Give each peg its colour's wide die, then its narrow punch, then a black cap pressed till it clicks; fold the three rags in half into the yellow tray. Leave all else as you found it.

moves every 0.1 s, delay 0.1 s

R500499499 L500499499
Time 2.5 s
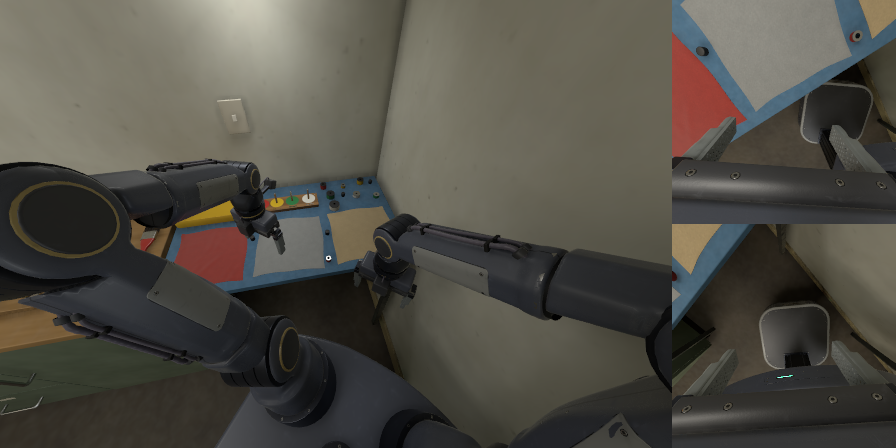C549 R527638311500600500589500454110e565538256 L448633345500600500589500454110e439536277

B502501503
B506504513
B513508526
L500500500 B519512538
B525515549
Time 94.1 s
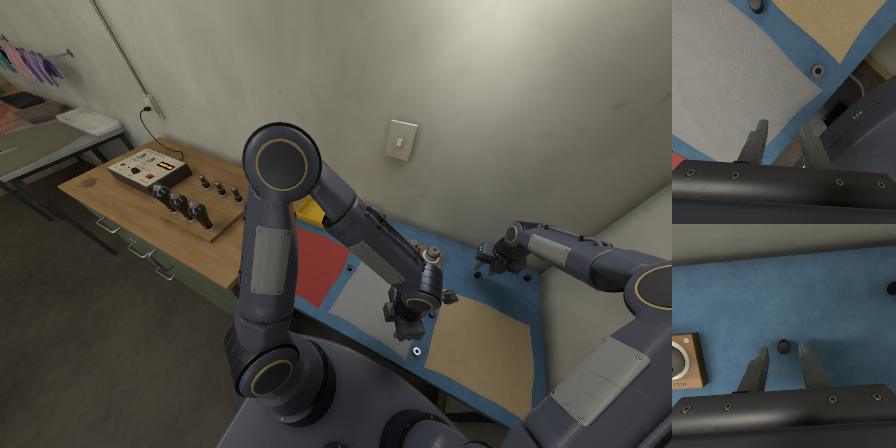C549 R621667344507599515589500454035e602564273 L541656293500600500502500400036e489547315

L525517483500509500500e536517503
L523521485500508499500
L519521488500506499500
L510514492
hold
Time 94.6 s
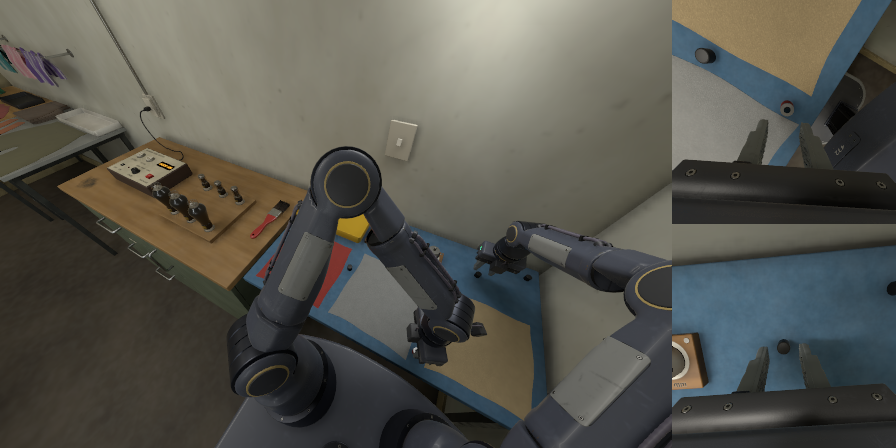C549 R621667344507599515589500454035e602564273 L553667285500600500488500401036e505555315

hold
L499499500500501500500
hold
hold
hold
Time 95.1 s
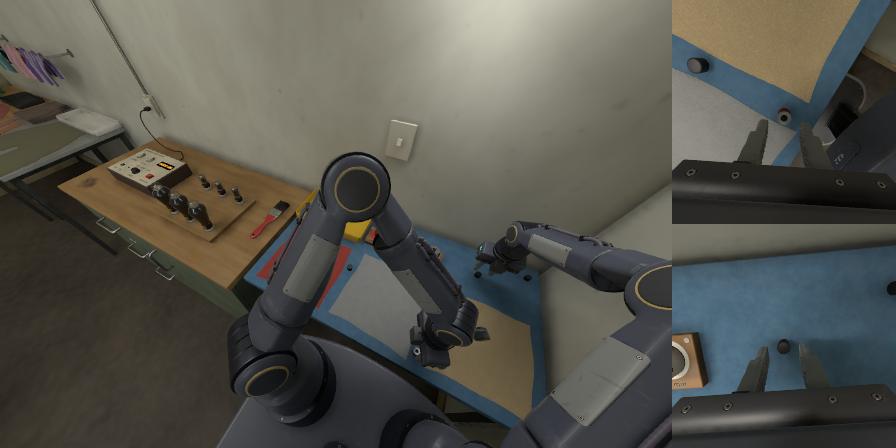C549 R621667344507599515589500454035e602564273 L554667285500600500487500401036e505555315

hold
L498499499
hold
L498499499
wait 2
L500505500
L501511500500499499500
L501515500
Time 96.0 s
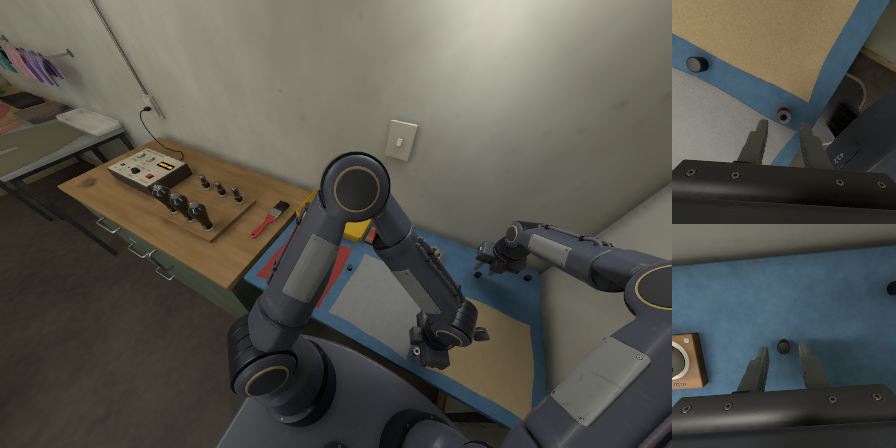C549 R621667344507599515589500454035e602564273 L553667285500600500487500401036e505555315

L501515499
L500514499
L499513500
L498508500
hold
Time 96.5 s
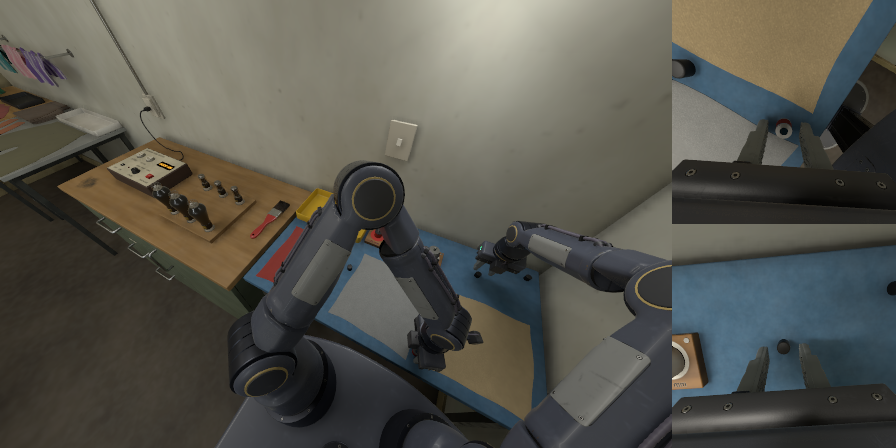C549 R621667344507599515589500454035e602564273 L554676285500600500488500401036e511559314

hold
hold
L499500500500500500464
hold
hold
hold
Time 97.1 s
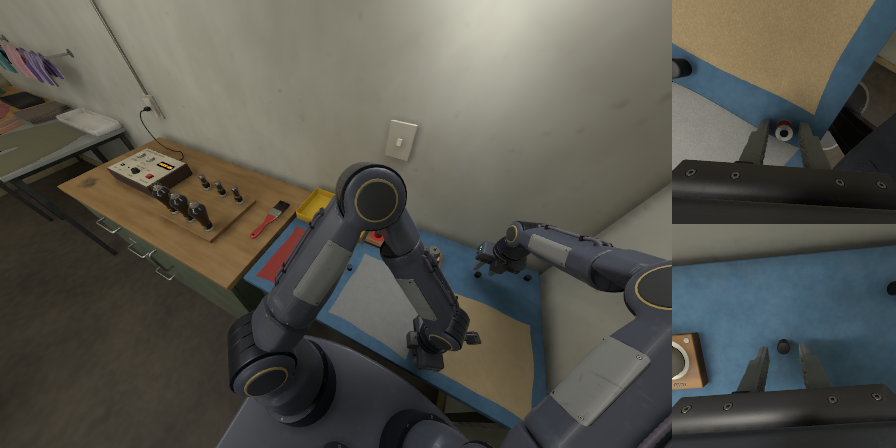C549 R621667344507599515589500454035e602564273 L554676285500600500488500401027e511559314

hold
hold
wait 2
L499485503
L498471507
L497469512500497500500
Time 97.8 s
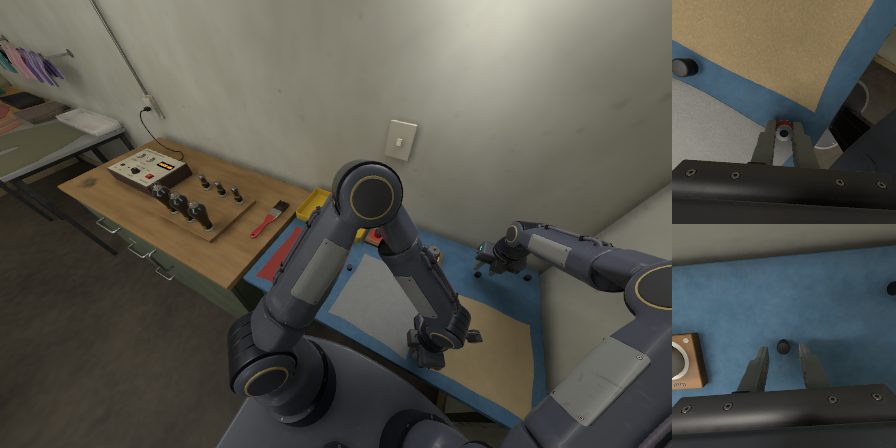C549 R621667344507599515589501454035e602564273 L554672286500600500488500401018e509558315

L496476517500493500500
L495481525500490500500
L494482532500488500500
L493484539500486500500
L492485545500485500500
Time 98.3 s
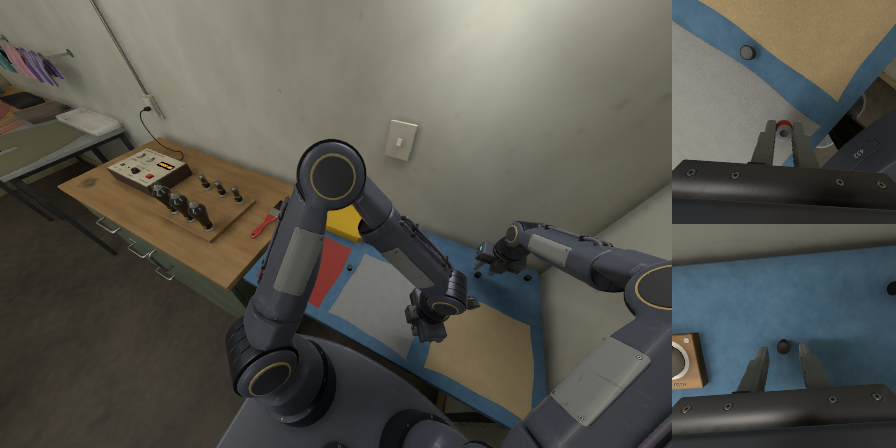C549 R621667344507599515589500454035e602564273 L551660301500600500506500400018e493551319

L491487550500484500500e475500514
L491488552500484500500e477502514
L491491554501484500500
L491493553501484500500
L491495550501485500500
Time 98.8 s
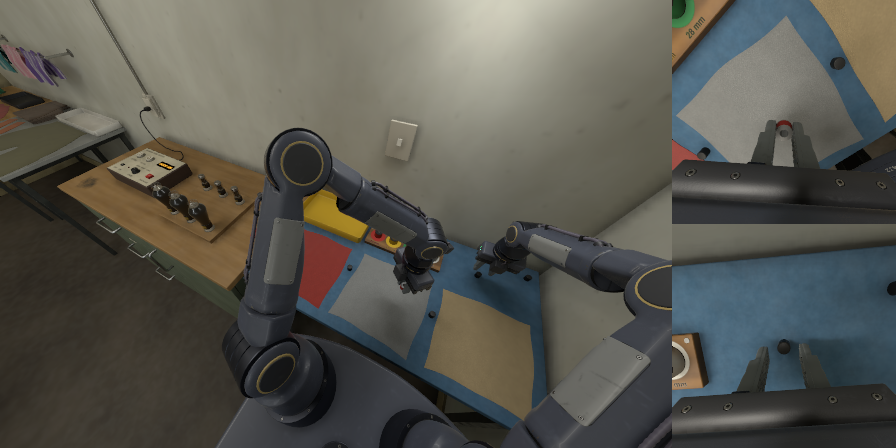C549 R621667344507599515589500454035e602564273 L548655325500600500532500405018e484552324

L491496549500485500500
L492497548500485500500
L492498548500485500500
L492498546501486500500
L492498546501486500500
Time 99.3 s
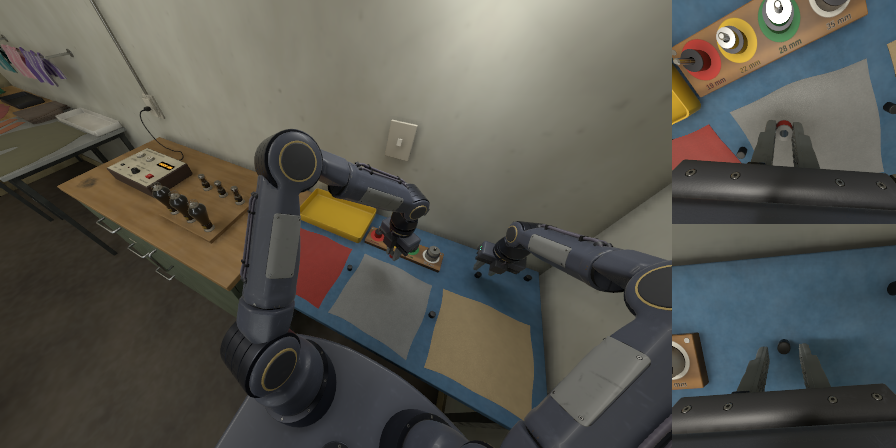C549 R621667344507599515589500454035e602564272 L543654351500600500556500417018e479555329

L493498543501487500500
L494499542500487500500
L495500540500488500500
L496502538500490500500
L498504534501491500500
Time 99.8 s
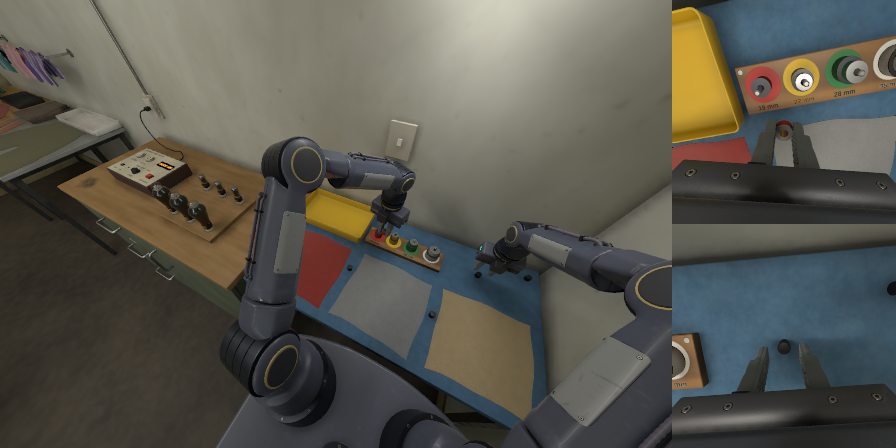C549 R621667344507599515589500454035e602564272 L540654376500600500575500434018e480562336

L499506530501492500500e506519513
L499504518
L499501506
hold
hold
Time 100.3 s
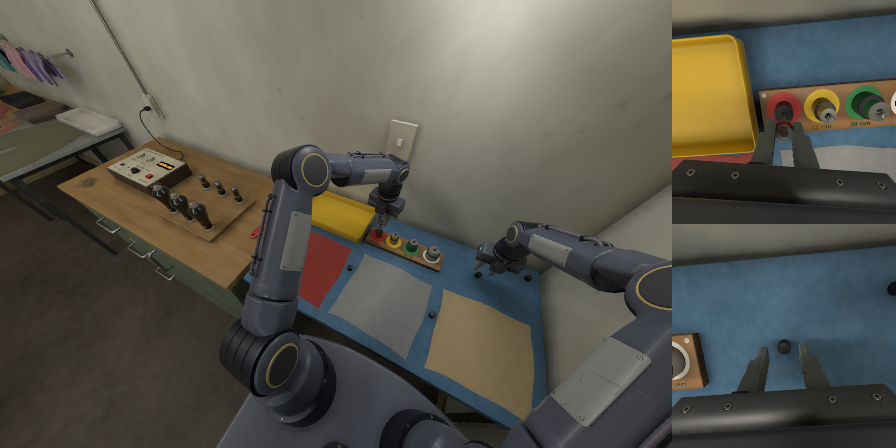C549 R621667344507599515589500454035e602564272 L540655384500600500579500439018e482567340

hold
hold
hold
L500499499
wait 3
L499500499500499499500
L499503499
L498504499
